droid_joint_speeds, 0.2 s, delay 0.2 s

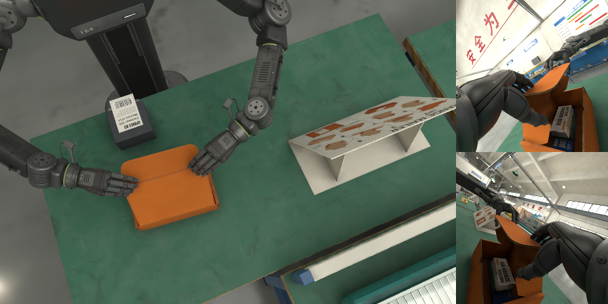R joints 18 51 -31 110 106 -28 -41, 496 -123 979, 24 63 -74, 55 54 64, 65, tips 11 2 104, 18 79 105, 3 80 105, -10 71 102, -22 70 93. L joints 42 46 -54 92 131 -39 -63, 525 76 979, 6 -67 -74, -38 67 -64, 62, tips 12 -3 105, 18 -78 105, 3 -77 105, -11 -77 102, -23 -78 91. Torso joints 763. Base. Camera 809 28 1927, -28 13 -95, 41 91 0

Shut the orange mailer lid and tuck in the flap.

[0.18, 0.06, -0.13, 0.15, -0.86, -0.23, 1.05, 0.20, 0.000, 0.000, 0.000, -0.005, 0.004, -0.001, 0.000, 0.000, 0.000, 0.000, 0.000, 0.000, 0.000, 0.000, 0.000, 0.39, 0.11, -0.43, 0.14, -0.47, 0.11, 0.76, 0.30, 0.001, 0.006, -0.003, 0.005, -0.012, 0.000, 0.000, -0.003, 0.000, 0.000, -0.015, 0.000, 0.000, -0.009, -0.003, 0.000, 0.000, 0.000, 0.00]
